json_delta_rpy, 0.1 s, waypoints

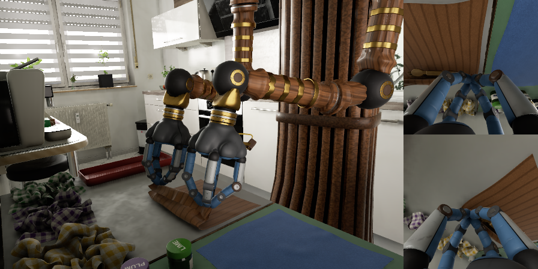R 572 -198 806, 29 -5 -96, 17 98 0, 3, tips 0 -13 175, 9 -1 173, 0 10 173, -12 1 174. L 599 6 813, 29 -5 -96, -54 81 -21, 6, tips 0 13 175, 11 2 174, -2 -12 174, -9 1 173. Base. Camera 1019 409 1100, -70 -68 -22, -69 72 -5

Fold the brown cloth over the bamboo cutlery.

{"right": {"position": {"x": -4.2, "y": 0.1, "z": -5.1}, "rotation": {"roll": -0.9, "pitch": -2.9, "yaw": 0.0}, "grip": 0.00, "thumb": {"thumb_x": 0.0, "thumb_y": 6.7, "thumb_z": -3.8}, "index": {"index_x": -9.6, "index_y": 1.0, "index_z": -6.0}, "middle": {"middle_x": 0.3, "middle_y": -9.6, "middle_z": -5.9}, "ring": {"ring_x": 12.8, "ring_y": -1.0, "ring_z": -7.8}}, "left": {"position": {"x": -5.2, "y": 0.4, "z": -6.4}, "rotation": {"roll": -0.9, "pitch": -2.9, "yaw": 0.0}, "grip": 0.00, "thumb": {"thumb_x": 0.0, "thumb_y": -6.2, "thumb_z": -3.6}, "index": {"index_x": -12.2, "index_y": -1.5, "index_z": -7.4}, "middle": {"middle_x": 2.2, "middle_y": 12.5, "middle_z": -7.6}, "ring": {"ring_x": 9.9, "ring_y": -1.1, "ring_z": -6.1}}}
